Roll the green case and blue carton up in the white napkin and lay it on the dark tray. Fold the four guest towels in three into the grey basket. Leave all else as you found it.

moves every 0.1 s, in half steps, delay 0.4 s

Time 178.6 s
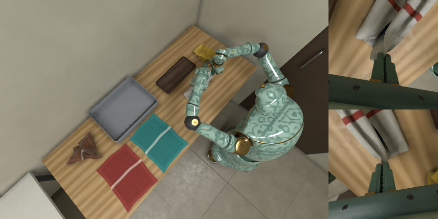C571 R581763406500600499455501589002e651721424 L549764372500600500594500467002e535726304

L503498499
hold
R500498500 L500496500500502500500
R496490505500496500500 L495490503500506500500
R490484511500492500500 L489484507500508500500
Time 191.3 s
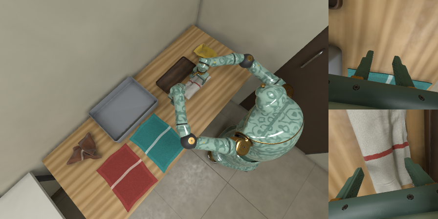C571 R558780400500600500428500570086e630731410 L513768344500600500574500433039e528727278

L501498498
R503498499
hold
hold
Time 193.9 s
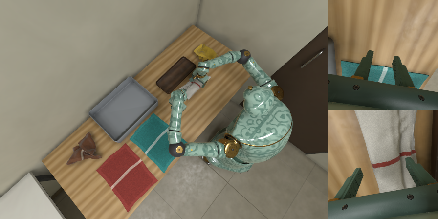C571 R557780396500600500428500569086e626730418 L514766337500600500573500431039e512727267

R536498506 L536498506 B510514500
R534500505 L534500505 B510514500
R534500505 L532500504 B510514500
R532498506 L532498506 B509513500
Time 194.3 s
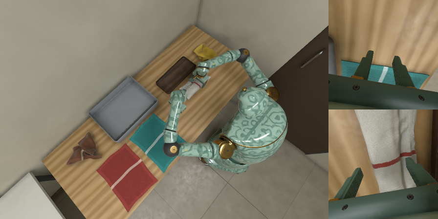C571 R557780395500600500428500569086e625730421 L514766337500600500573500431039e504727267

R530498506 L532498506 B508513500
R530498506 L530498504 B508512500
R530498504 L528498503 B508512500
R528500505 L526500504 B508511501
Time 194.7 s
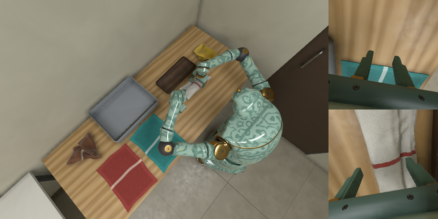C571 R557780395500600500428500569086e624730423 L513766337500600500573500432039e497727269

R526500504 L526500504 B507510500
R522498503 L522498503 B507509500
R520498502 L522498503 B506509500
R518498502 L518498502 B505508500
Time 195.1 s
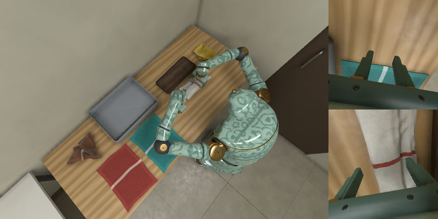C571 R557780395500600500428500569086e623730424 L514766336500600500573500431039e491726270

R516498501 L515500501 B504506500
R514498502 L514498502 B504505500
R512500502 L512498502 B503504500
R508500501 L508500501 B502504500
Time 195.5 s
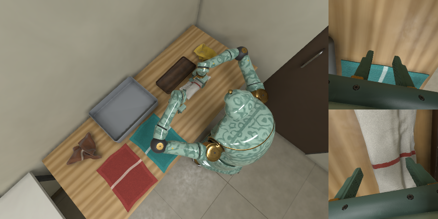C571 R556780395500600500428500569086e623731425 L513766336500600500573500431039e487726272

hold
L504498499
R503498499
hold
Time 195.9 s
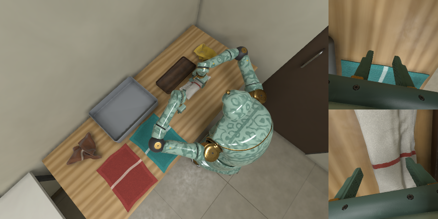C571 R557780395500600500428500569086e623731425 L513766336500600500573500432039e484726273

hold
hold
R501506503
R501514504500502500497
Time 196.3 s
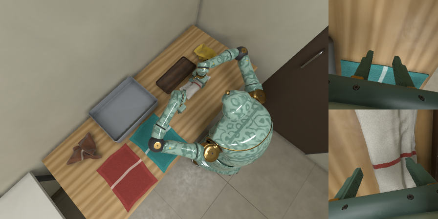C571 R557780395500600500428500569086e622731425 L513766336500600500573500431039e483727273

R501522504
R501526504
R501526503
R502522501
R501520498
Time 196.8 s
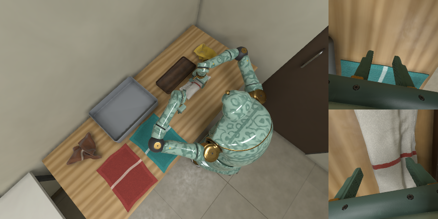C571 R557782396500600500428500569083e623732425 L513766336500600500573500432039e483727273

R501518498
R501518498
R500516500
R500512500
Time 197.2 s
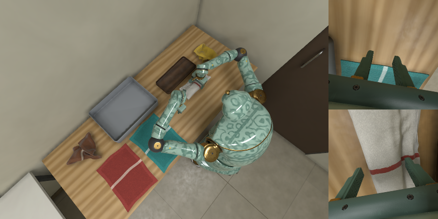C571 R557787396500600500428500570083e623735426 L513766336500600500573500432039e483727273

R501506498
R503502499
hold
hold
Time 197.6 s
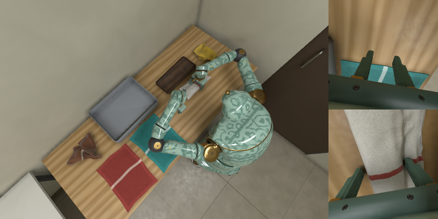C571 R557791396500600500428500570083e623737426 L513766336500600500573500432039e483727273

hold
R501500498500500500497
hold
R500498500500500500497
hold
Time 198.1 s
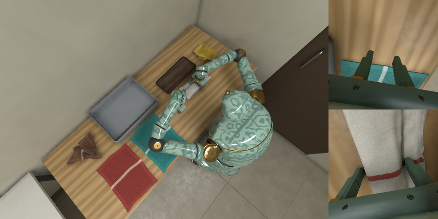C571 R557792396500600500428500570083e623738426 L513766336500600500573500432039e483727273

R501500498500500500497
hold
R503498499500500500497
hold
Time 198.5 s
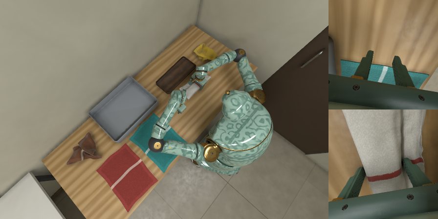C571 R557792396500600500428500570077e623738426 L513766336500600500573500432039e483727273

R500500500500500500497
hold
R500500500500500500497
hold
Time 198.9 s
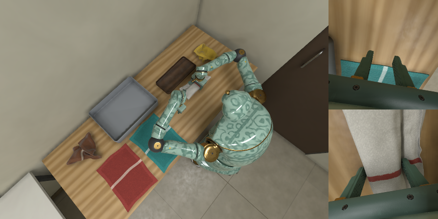C571 R557792396500600500428500570071e623738426 L513766336500600500573500432039e483727273

R503498499500500500497
hold
R501500498500500500497
hold
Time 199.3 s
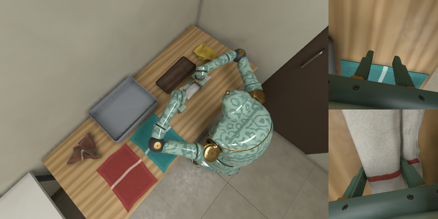C571 R557792396500600500428500570065e623738426 L513766336500600500573500432039e483727273

R500498500500500500497
hold
R503500499500500500497
hold
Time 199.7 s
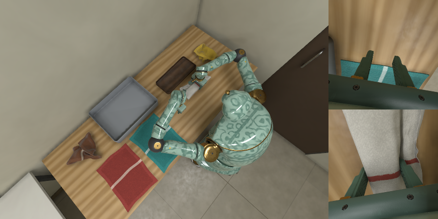C571 R557792396500600501428500570059e623738426 L513766336500600500573500432039e483727273

hold
R500500500
hold
hold
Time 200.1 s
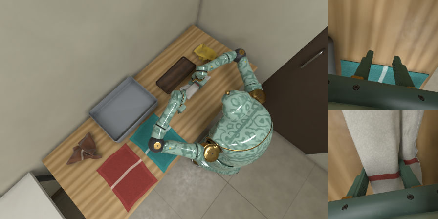C571 R557792396500600501428500570055e623738426 L513766336500600500573500432039e483727273

R501492498
R500482500
R498472499
R496466499
R494466500
R489468501
R483470501
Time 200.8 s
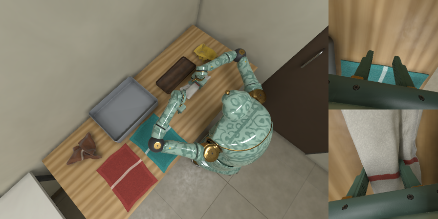C571 R557791396500600500428500570055e623737426 L513766336501600500573500432039e483727273

R477474501
R472482501
R472490503
R473496506
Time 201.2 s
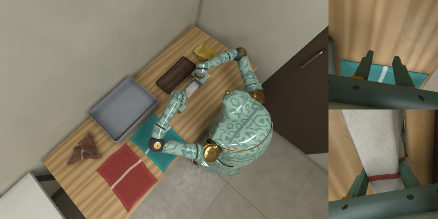C571 R555784397500600500428500570055e622733425 L513766336500600500573500432039e483726273

R472500508
R470504507
R470508509
R477508507500498500500
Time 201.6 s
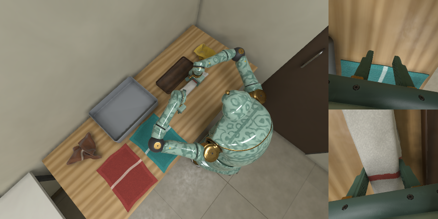C571 R550781397500600500428500570055e617731423 L513766336500600500573500432039e483726273

R484506505
R491502501
R497500501
hold
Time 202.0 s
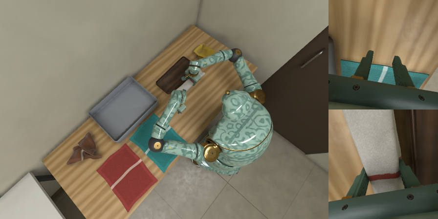C571 R543782399500600500428500570055e612731421 L513766336500600500573500432039e483726273

hold
hold
hold
R497500503
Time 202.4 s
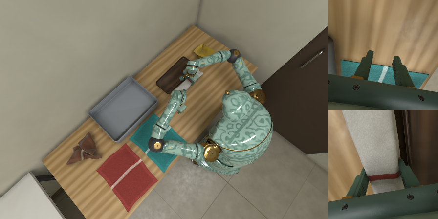C571 R541783400500600500428500569055e610731420 L513766336500600500573500432039e483726273

R491502508
R483504513
R480504517
R479504518
R479502520
R476500522
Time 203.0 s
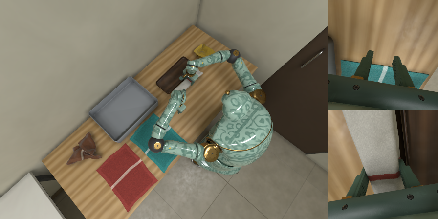C571 R540783401500600500428500569055e609732420 L513766336500600500573500432039e483727273

R476500522
R476498522
R476498522
R476498522
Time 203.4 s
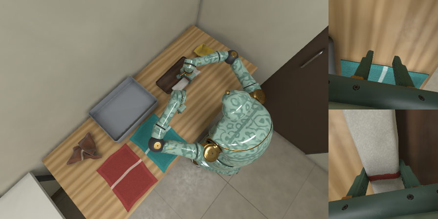C571 R535784405501600500428501569055e606732419 L513766336500600500573500432039e483726273

R478498522
R478498522
R478498522
R479498518
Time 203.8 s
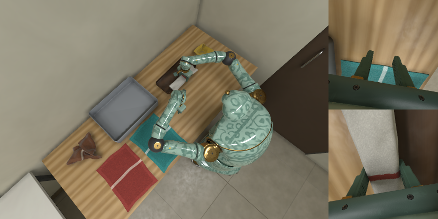C571 R530784410500600500428501569055e602732416 L513766336500600500573500432039e483726273

R481498519
R484500518502500501500
R484500516
R486504512
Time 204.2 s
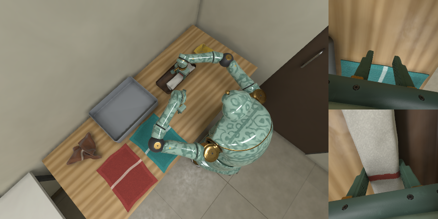C571 R525785414500600499428501569055e597732413 L513766336500600500573500432039e483726273

R488510511
R488514511
R488514511
R491510510
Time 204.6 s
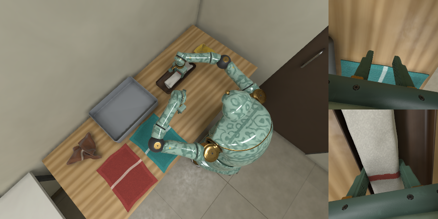C571 R521785418500600500428500569055e593733410 L513766336500600500573500432039e483726273

R493508508
R491508508
R492508506
R494504504
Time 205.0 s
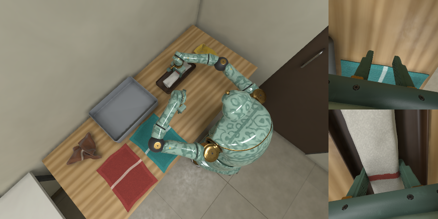C571 R518788421500600500428500569055e589735407 L513766336500600500573500432039e483726273

R497502503
hold
hold
hold
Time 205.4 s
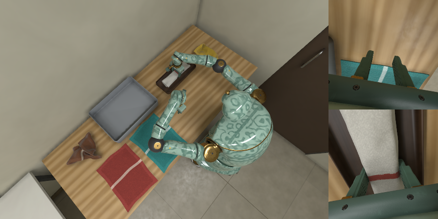C571 R516790423500600500428500569055e587737405 L513766336500600500573500432039e483726273

R500498500500500500490
R500498500500500500490
R501500496500500500490
hold
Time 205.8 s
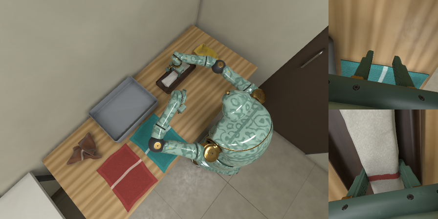C571 R516791423500600500428500569055e586738404 L513766336500600500573500432039e483727273

R504498493500500500505
hold
R500500500502500501521
R500500500
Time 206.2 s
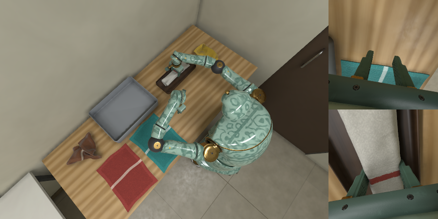C571 R515790424500600500427500569055e585738403 L513766336501600500573499432039e483727273

hold
hold
hold
hold
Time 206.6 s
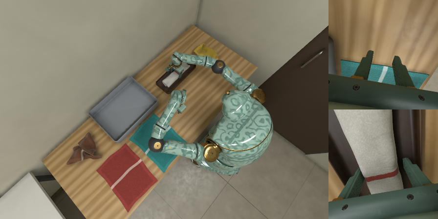C571 R516791423500600500427500569076e585738404 L513766336501600500573500432039e483727273

R500490500
R500482500
R501472498
R503466499
R503462499
R503462499
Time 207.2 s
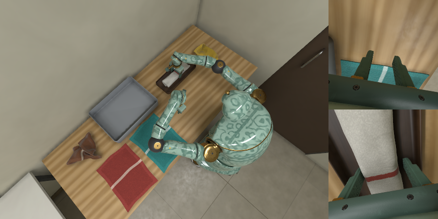C571 R516790423500600501427500569076e586737404 L513766336501600500573500432039e483727273

R508464501
R518464504
R533466509
R544466512
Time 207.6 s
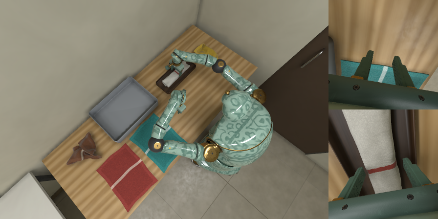C571 R516784423500600501427500569076e585734403 L513766336500600500573500432039e483726273

R542472512
R533480509
R518490504498500499500
hold
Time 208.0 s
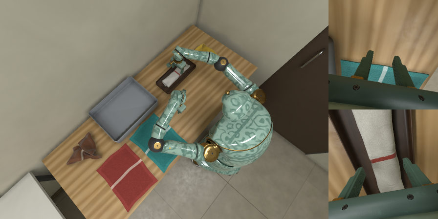C571 R519776424500600501427499569076e589729405 L513766336501600500573500432039e483727273

hold
hold
R516496509
R533494521
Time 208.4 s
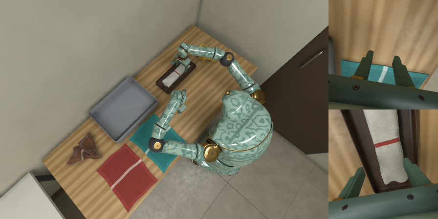C571 R526772426500600500427500569076e596726410 L513766336501600500573500432039e483727273

R551492536
R560490541
R565488545
R567488545
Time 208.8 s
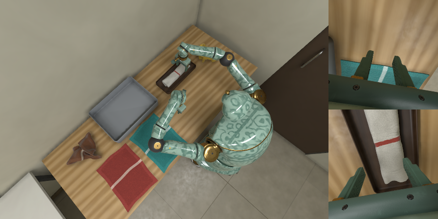C571 R527772427500600500427500569076e597726411 L513766336501600500573500432039e483727273

R567488545
R567488545
R567488545e554502520
R567488545
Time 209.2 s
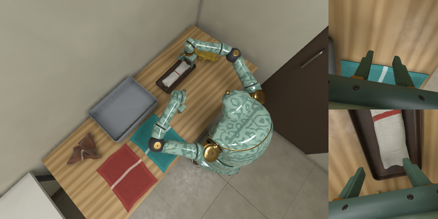C571 R539770435500600500427500569076e609724418 L513766336501600500573500432039e483727273

R565488545
R564488542
R552492534
R536494524
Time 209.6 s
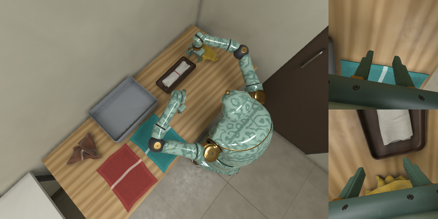C571 R553768445500600500427500569076e621723422 L513766336501600500573500432039e483727273

R519496513
hold
hold
hold
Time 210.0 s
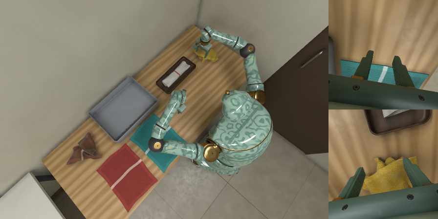C571 R566766454499600500427500569076e631723424 L513766336500600500573500432039e483727273

R497500501503494497500
R497502503508486496496
R494506506511476493500
R495508509513470492497
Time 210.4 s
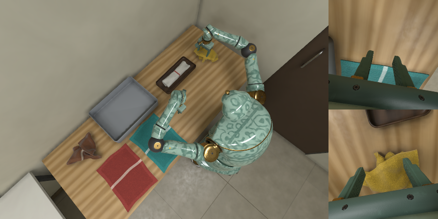C571 R568766455500600500427500569076e633723425 L513766336501600500573500432039e483727273

R492508510514468490500
R493506508512468489497
R493506508512468489500
R493508508513470487497
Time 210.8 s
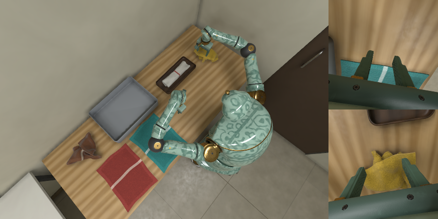C571 R567767457503600506419499559070e631722424 L513766336500600500573500432039e483727273

R492508510513470487500
R492506510511468487497
R493506508511468485500
R493506508511470485500
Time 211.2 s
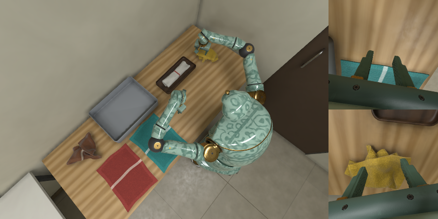C571 R565769459509598517408501539064e628721423 L513766336500600500573500432039e483727273

R493508508510470482500
R492508510510470482495
R492508510510470482500
R493506508508472482497
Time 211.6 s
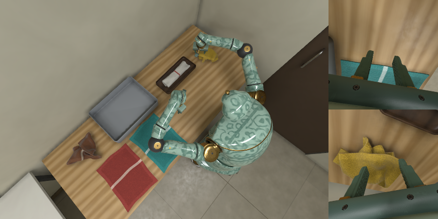C571 R564771461514595528402509517061e625720422 L513766336500600500573500432039e483727273

R493506508509472480500
R491506508509472480500
R491506508507472479500
R493506508507472477495
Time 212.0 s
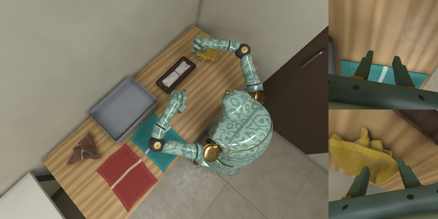C571 R562773463519591538402522497053e621720421 L513766336500600500573500432039e483727273

R492506510507474477500
R493506508507476477500
R496504507506480481500
R497500503504486487500
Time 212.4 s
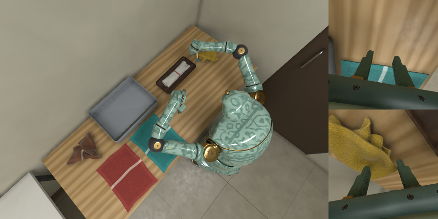C571 R560775465524585547409537479047e616719419 L513766336500600500573500432039e483727273

hold
R500498500501498498500
hold
hold
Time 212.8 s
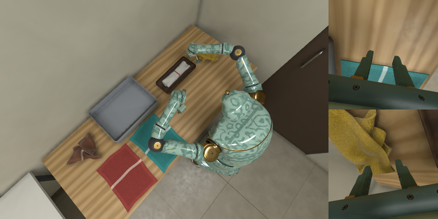C571 R559776467528579555421551467048e612720417 L513766336500600500573500432039e483727273

R501508503
R503516505
R505526510
R506530513
R505528510
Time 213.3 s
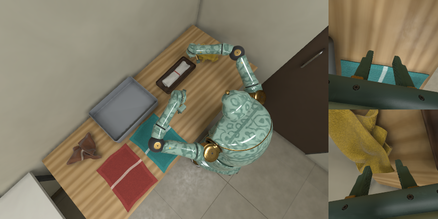C571 R558776467529578556422553466048e611720417 L513766336500600500573500432039e483727273

R504518508
R503508503
hold
hold
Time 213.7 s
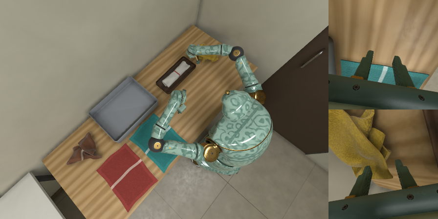C571 R559781469529578556422553466048e611723418 L513766336500600500573500432039e483727273

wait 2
R500498500500500500460
R500498500500500500460
R501498498500500500467
hold
